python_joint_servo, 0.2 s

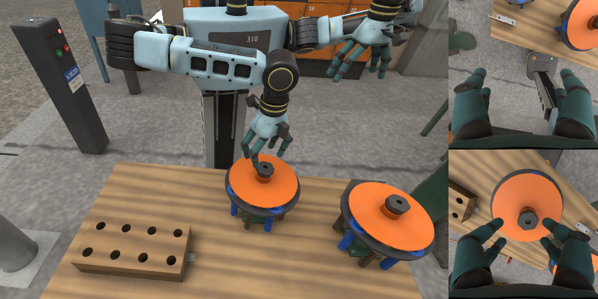R joints 110 17 -101 91 -71 84 143, 450 -6 1021, 1 0 -100, -33 95 0, 60, tips 19 -38 131, 19 37 131, -19 38 131, -19 -38 131. L joints 129 71 -89 122 -58 114 -33, 329 273 1162, 0 0 -100, 0 -100 0, 112, tips 19 66 131, 19 -66 131, -19 -66 131, -19 66 131. Torso joints 685. Base. Camera 845 -198 1441, -70 15 -69, 19 98 2
right.servo_j([1.917, 0.294, -1.760, 1.596, -1.247, 1.474, 2.494])
right.gripper.move(0.060)
right.move_thumb(0.019, -0.038, 0.131)
right.move_index(0.019, 0.037, 0.131)
right.move_middle(-0.019, 0.038, 0.131)
right.move_ring(-0.019, -0.038, 0.131)
left.servo_j([2.244, 1.248, -1.556, 2.122, -1.012, 1.991, -0.571])
left.gripper.move(0.112)
left.move_thumb(0.019, 0.066, 0.131)
left.move_index(0.019, -0.066, 0.131)
left.move_middle(-0.019, -0.066, 0.131)
left.move_ring(-0.019, 0.066, 0.131)
torso.move(0.685)
base.move(0.000, 0.000, 0.000)

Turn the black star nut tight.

right.servo_j([1.982, 0.436, -1.726, 1.661, -1.202, 1.558, 2.433])
right.gripper.move(0.068)
right.move_thumb(0.019, -0.043, 0.131)
right.move_index(0.019, 0.042, 0.131)
right.move_middle(-0.019, 0.042, 0.131)
right.move_ring(-0.019, -0.042, 0.131)
left.servo_j([2.244, 1.245, -1.556, 2.122, -1.012, 1.991, -0.571])
